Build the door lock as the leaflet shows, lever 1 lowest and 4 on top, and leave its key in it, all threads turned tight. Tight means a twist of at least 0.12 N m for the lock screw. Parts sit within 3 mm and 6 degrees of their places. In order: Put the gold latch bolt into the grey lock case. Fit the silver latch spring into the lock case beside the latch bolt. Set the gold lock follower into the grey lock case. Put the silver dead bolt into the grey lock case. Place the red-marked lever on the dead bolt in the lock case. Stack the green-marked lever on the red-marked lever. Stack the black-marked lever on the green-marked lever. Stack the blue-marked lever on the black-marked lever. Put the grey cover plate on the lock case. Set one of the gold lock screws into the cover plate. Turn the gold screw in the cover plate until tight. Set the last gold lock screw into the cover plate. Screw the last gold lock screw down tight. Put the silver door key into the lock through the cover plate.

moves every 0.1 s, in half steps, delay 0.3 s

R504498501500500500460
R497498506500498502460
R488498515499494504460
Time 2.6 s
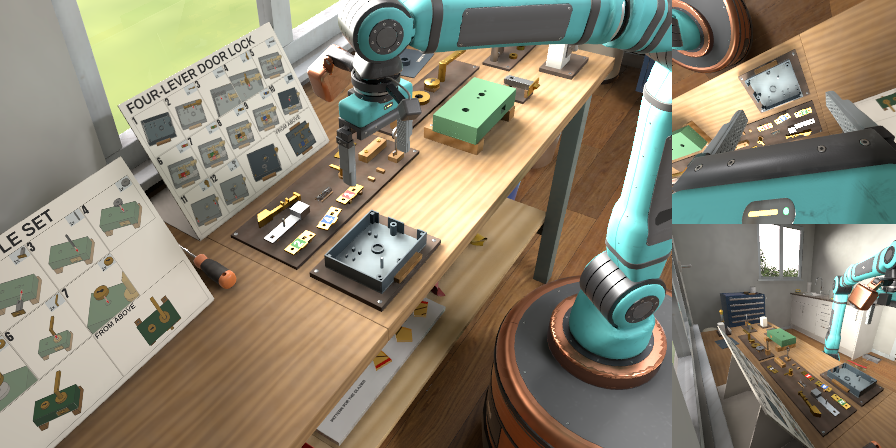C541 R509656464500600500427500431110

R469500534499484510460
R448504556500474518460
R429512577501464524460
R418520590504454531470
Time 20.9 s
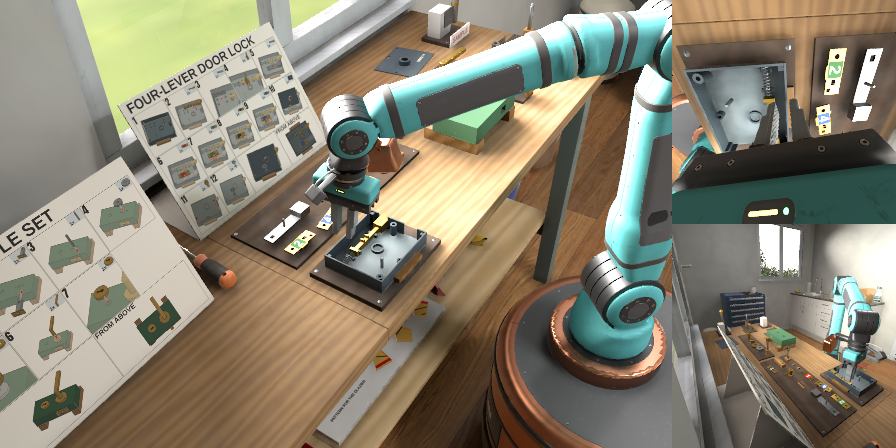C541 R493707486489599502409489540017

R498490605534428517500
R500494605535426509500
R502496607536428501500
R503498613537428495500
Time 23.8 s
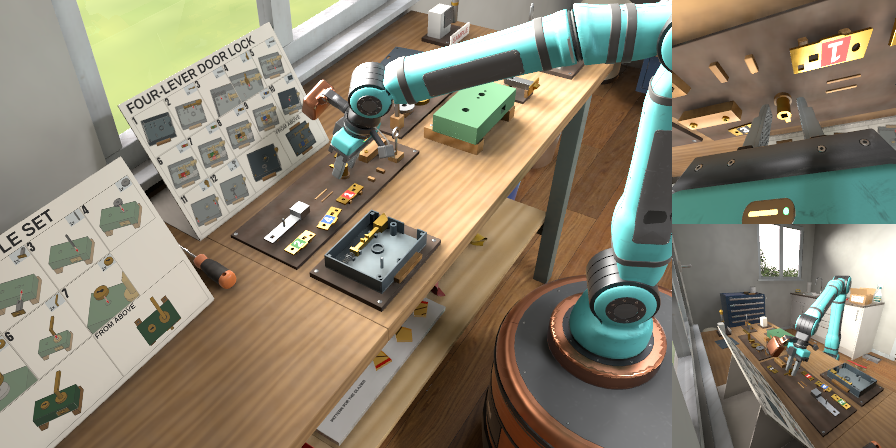C541 R493717545472594520441500419036

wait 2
R504482501
R505468495
R510456473502500502500
R517454446503500504500
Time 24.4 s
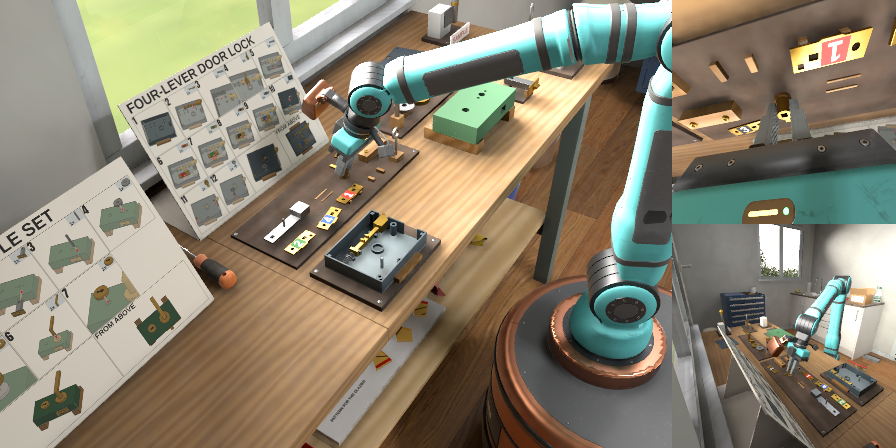C541 R493717545473594520441500419017

R523460414503500506500
R530466395503500506500
R531476383505500507500
R534482377505500507500
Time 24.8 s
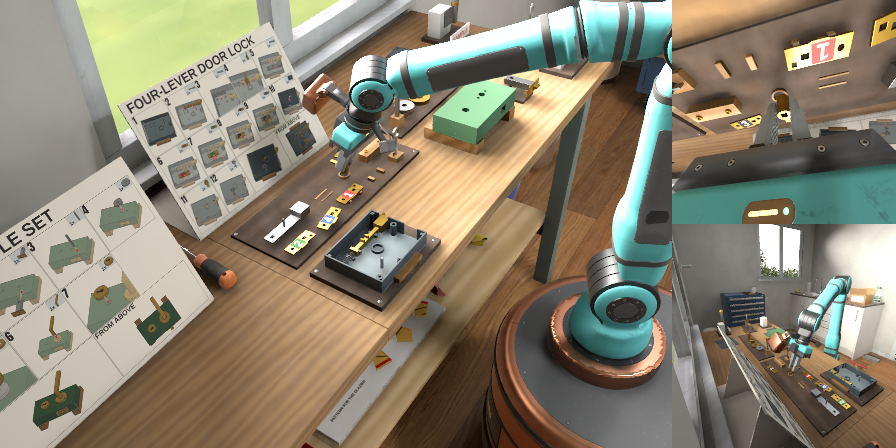C541 R494711542472594521441500419017

R532488375505500509500
R534492375505498509500
R532496377505498509500
R534500377505500509500
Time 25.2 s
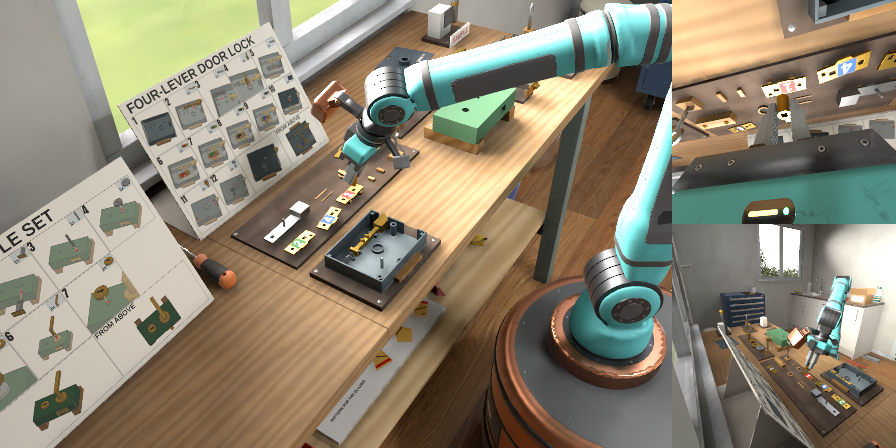C541 R498707523468592524440501420017

R532506379503500508500
R531512385503500506500
R526520409503500504500
R518526436
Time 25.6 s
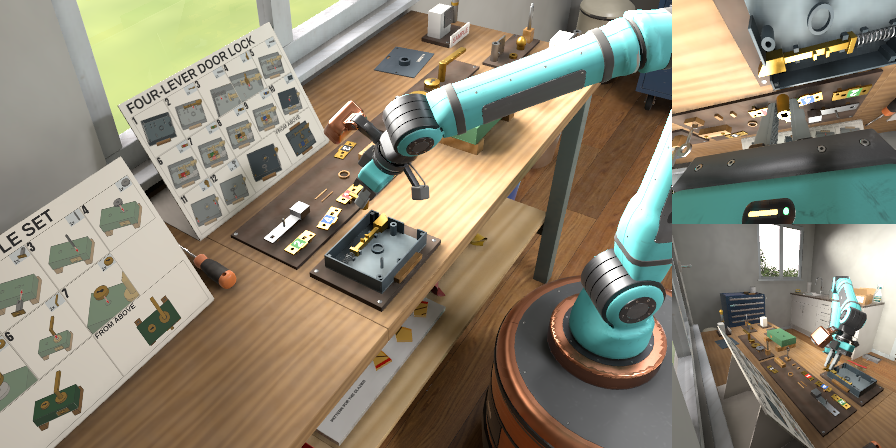C541 R504706502463589528441501419017

R511524465500500502500
R504516484
hold
R502502500
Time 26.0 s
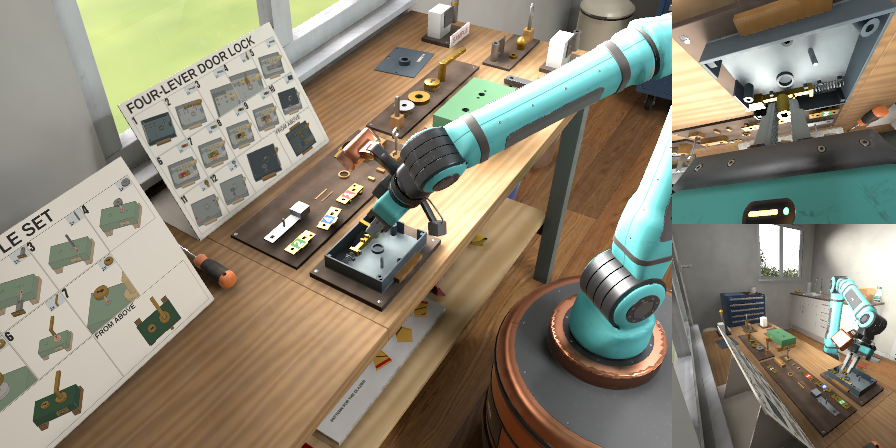C541 R508709485460587530441501420017

hold
hold
hold
R504502501502498500500
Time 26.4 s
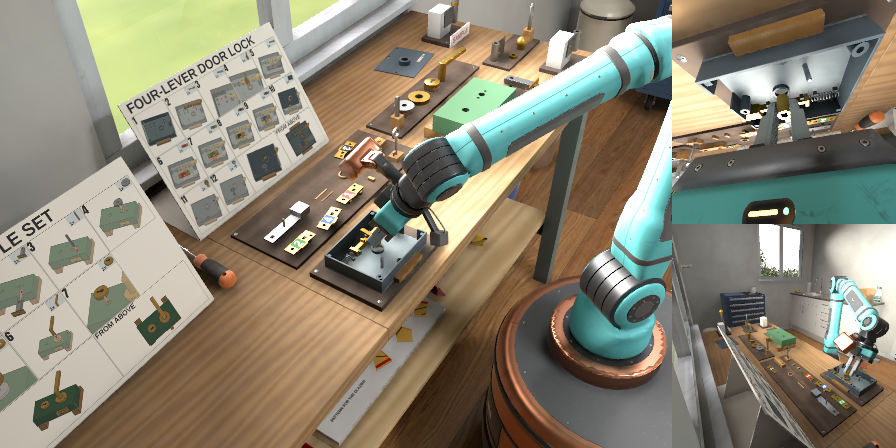C541 R508711483460587529441500420017

R504506499502498502500
R504506499
R504504499
R504502499
R504502499498500498500
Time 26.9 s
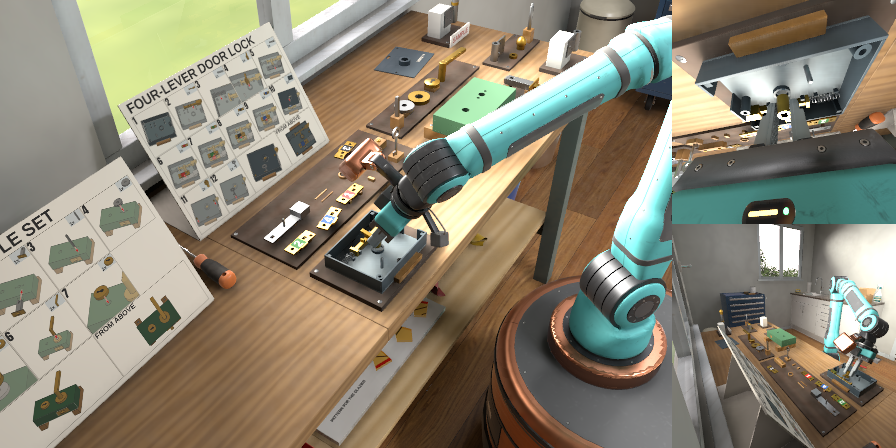C541 R508712483460587530441500419017

R504502499493500491500
R502502498488500484500
R500504500484500480500
R500506502485500478500
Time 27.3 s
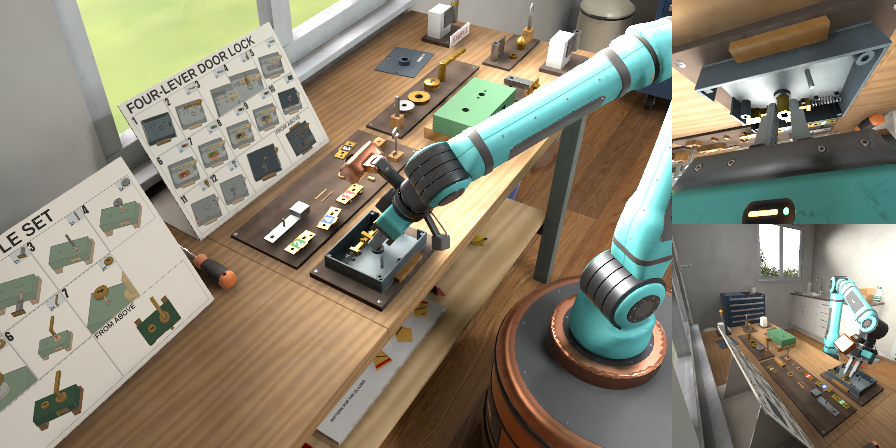C541 R509713483459586530441500419017

R500504502488500484500
R502500500
hold
hold
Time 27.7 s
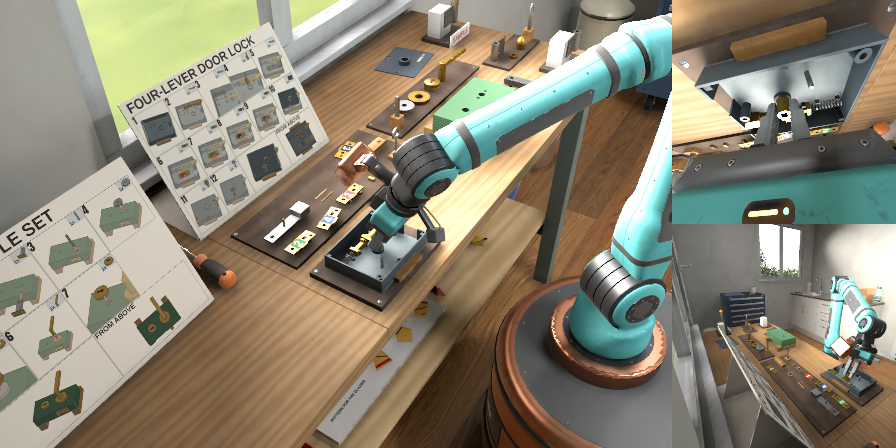C541 R508715483469592523441500419017

hold
hold
R502500500500500500510
R502500500500500500509
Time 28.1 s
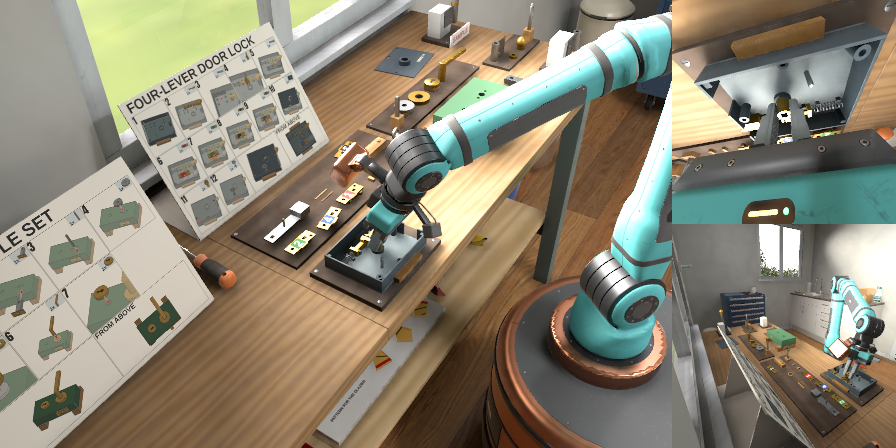C541 R508715483472594520441499419017

hold
hold
R504488501
R504472501
R493458507
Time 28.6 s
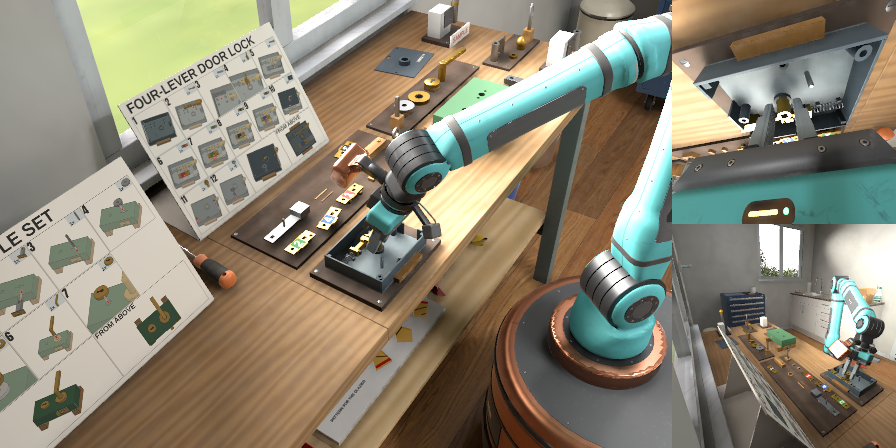C541 R508715483472594520441500419026

R478452517499500504500
R451456536501500506500
R424464557501500510500
R402472574
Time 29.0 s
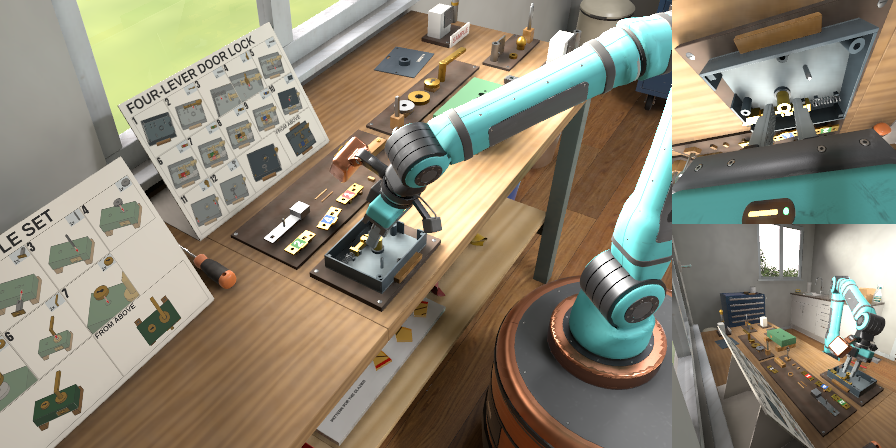C541 R508711484472594520441500419026

R392482583499500506500
R390488586500500502520
R392496587500500498500
R401504580503500494500
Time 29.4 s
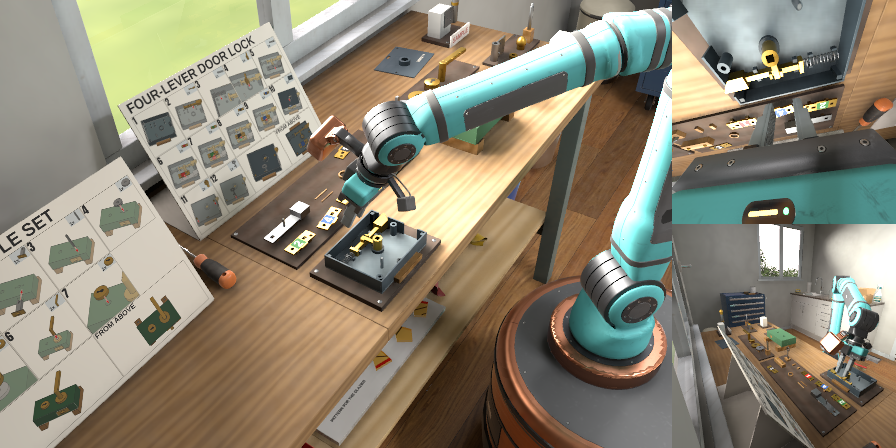C541 R495705493468593520442497419026

R418512568503502492500
R443516547503502494500
R473516525
R491512509
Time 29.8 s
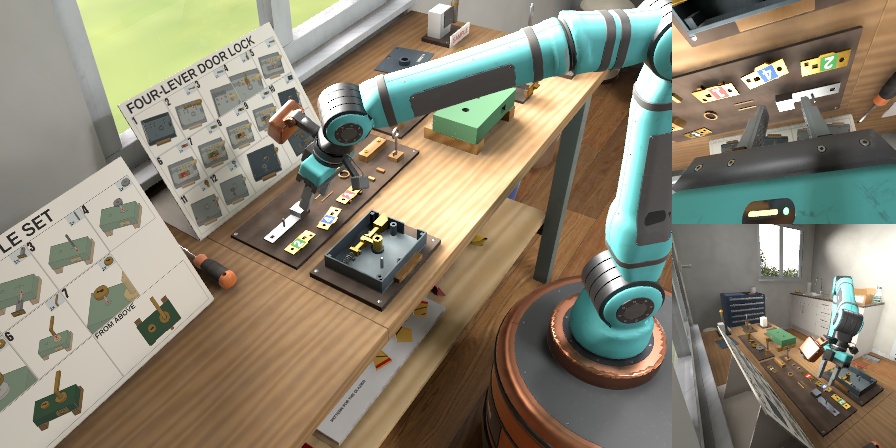C541 R476705507470593520442498419046

R502506500500500500500
hold
hold
hold
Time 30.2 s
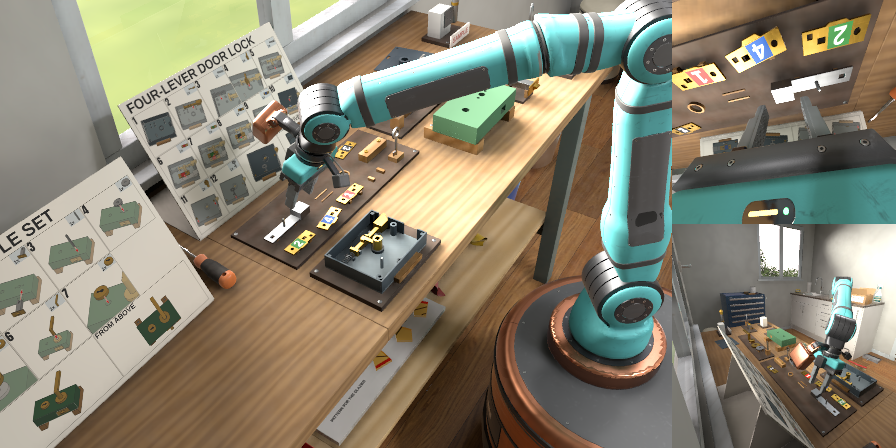C541 R471708512472594521441500419046

R502510500
R500522498
R500530498
R500530498
R502524500
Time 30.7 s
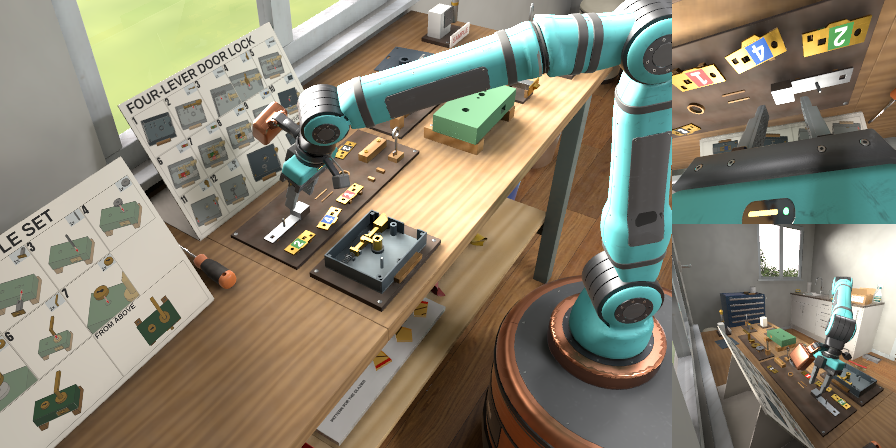C541 R471709512472594520441500419046

R504518501
hold
R502502500
hold
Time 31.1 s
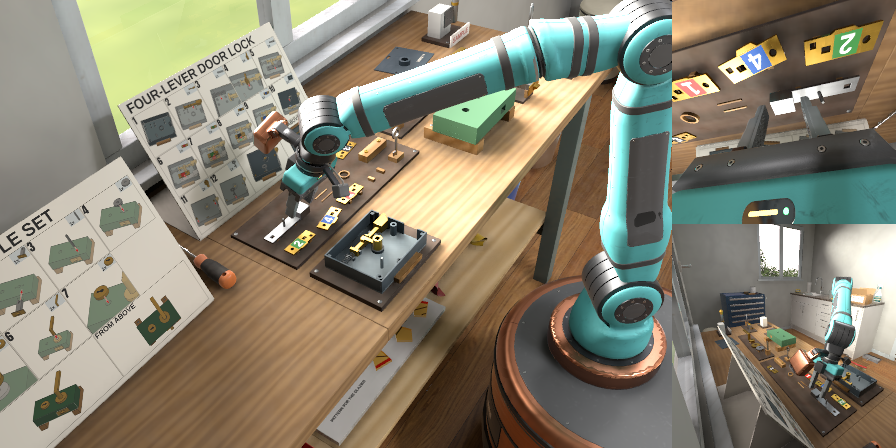C541 R471715512472594520441500419046

R502498500500500500460
R502498500500500500460
R502496500500500500466
hold
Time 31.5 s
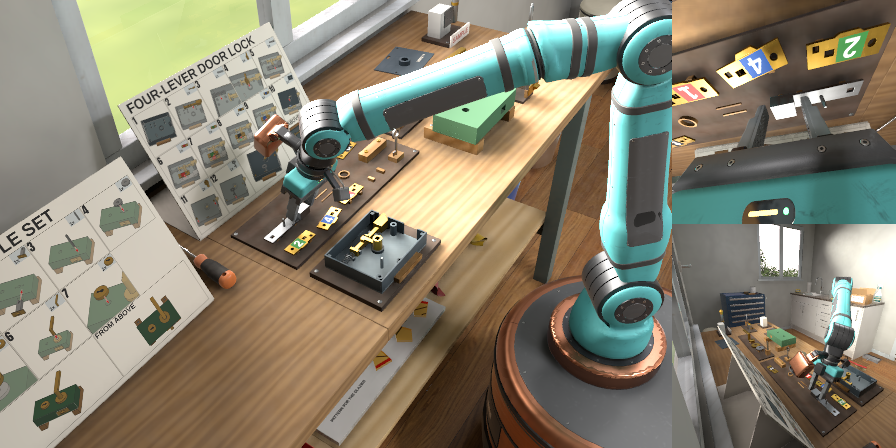C541 R471716512472594520441500419046

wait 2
R506482499
R513466496500500502500
R539452483499500504500
R568448471499500508500
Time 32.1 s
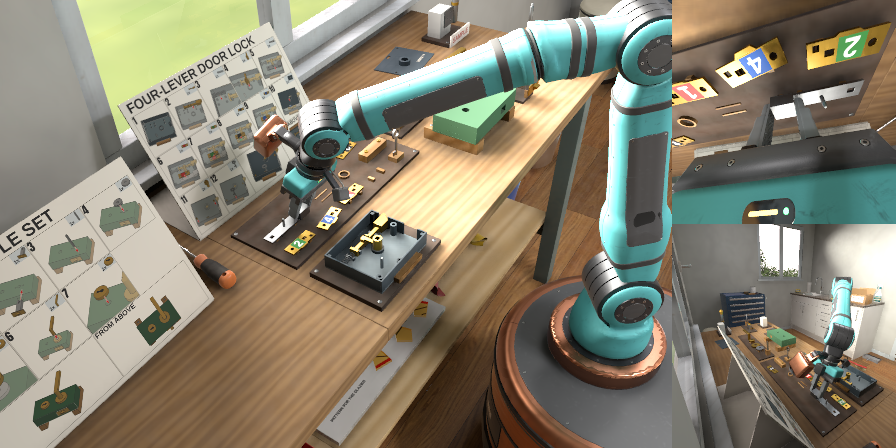C541 R470716512473594520441500419030

R596454458499498508500
R611462452499498508500
R618472449499498506500
R620478449499500504500
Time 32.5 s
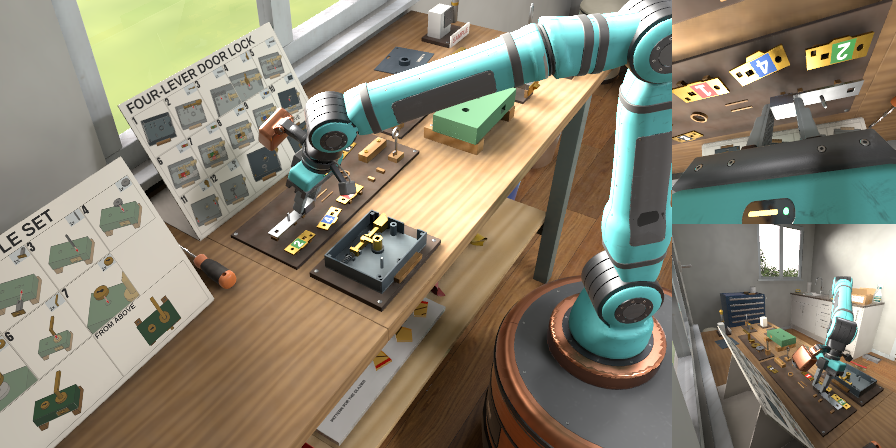C541 R475710510471594520441499419030

R624484450500500500500
R624490450499502496500
R622496449499500492500
R615500453499500492500
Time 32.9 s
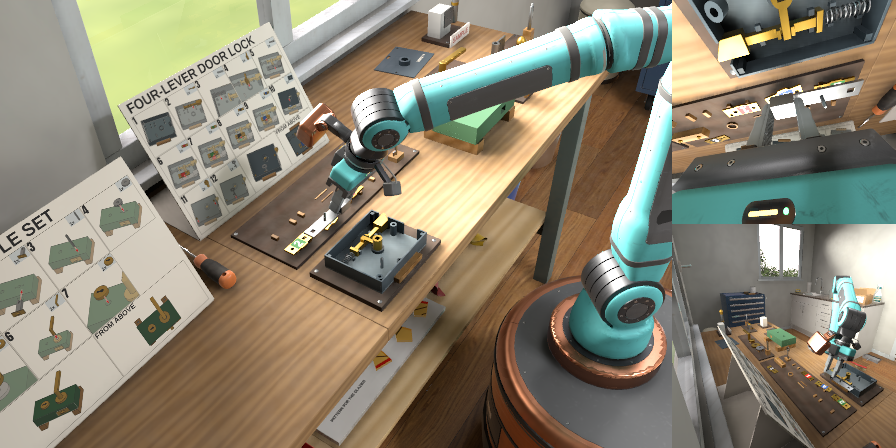C541 R494705501467592520442497419030

R594506462499500492500
R568512473
R538516485
R517514492500500498500
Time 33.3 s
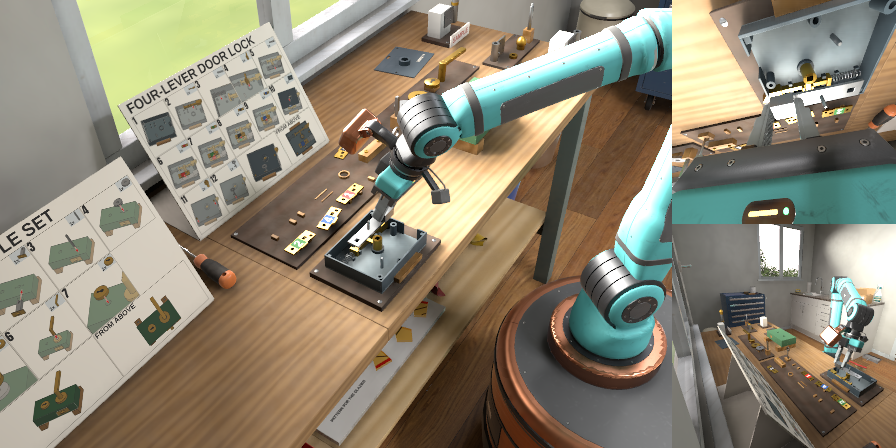C541 R514705493470593520441498419030

hold
R502502498
hold
hold
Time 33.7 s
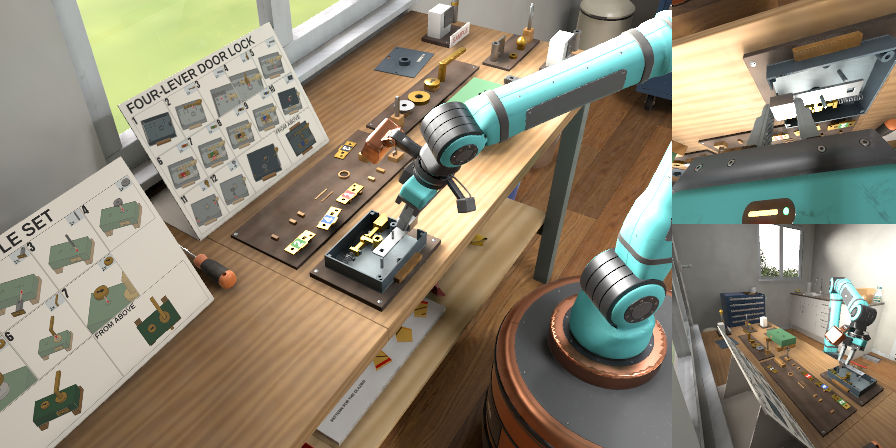C541 R523707489472594520441499419030

hold
R502502498
R502510498
R502516498
R502518500
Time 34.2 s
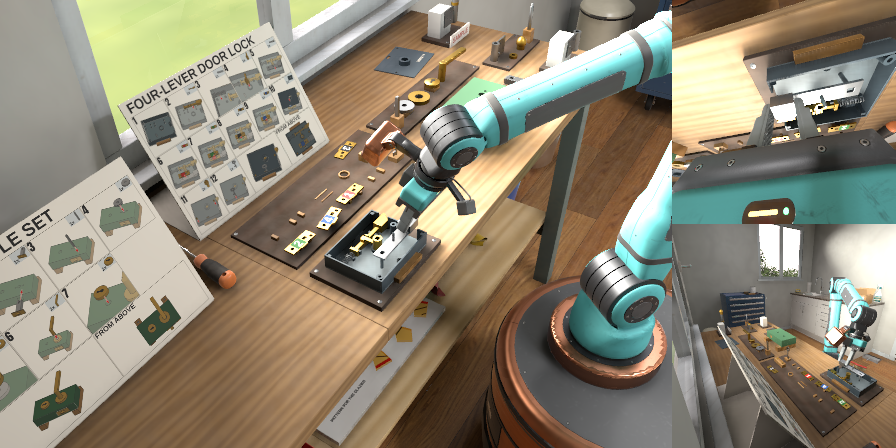C541 R523708489472594520441500419030

R502522500
R502528500
R502528498
R502522498
